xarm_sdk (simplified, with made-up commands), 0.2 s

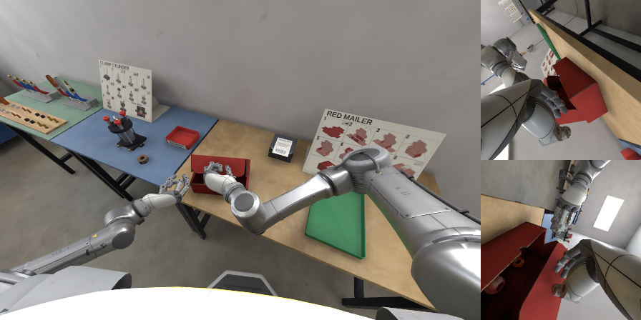R 495 118 177, 94 0 -34, 0 100 0, 21, tips 16 32 134, 28 71 136, 7 68 136, -11 43 71. L 474 289 112, 100 -5 -6, 5 100 0, 25, tips 15 -27 134, 26 -68 135, 7 -69 135, -11 -44 71. Base. Head 6 50. Camera 129 11 671, 64 7 -77, 11 -99 0
right.set_servo_cartesian([495.3, 117.9, 176.8, 179.4, 69.9, 179.6])
right.set_gripper_position(173)
right.move_thumb(15.6, 32.5, 134.1)
right.move_index(27.9, 71.3, 136.2)
right.move_middle(6.9, 68.3, 135.5)
right.move_ring(-10.9, 43.5, 71.3)
left.set_servo_cartesian([474.4, 289.0, 111.9, -176.9, 86.3, -179.6])
left.set_gripper_position(202)
left.move_thumb(14.8, -27.4, 134.0)
left.move_index(25.7, -67.9, 135.2)
left.move_middle(6.7, -68.6, 135.3)
left.move_ring(-10.6, -43.6, 71.3)
base.move(0.0, 0.0, 0.0)
head.move(6.1, 49.9)

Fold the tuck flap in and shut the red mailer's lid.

right.set_servo_cartesian([497.5, 116.8, 173.1, 180.0, 69.9, 180.0])
right.set_gripper_position(190)
right.move_thumb(16.0, 32.1, 134.1)
right.move_index(27.9, 74.2, 136.3)
right.move_middle(6.9, 68.5, 135.6)
right.move_ring(-10.9, 43.4, 71.3)
left.set_servo_cartesian([481.6, 301.1, 138.3, -177.6, 77.9, -179.5])
left.set_gripper_position(182)
left.move_thumb(15.8, -30.4, 134.0)
left.move_index(25.2, -67.5, 135.1)
left.move_middle(6.7, -68.6, 135.4)
left.move_ring(-10.6, -43.4, 71.8)
base.move(-0.1, 0.0, 0.0)
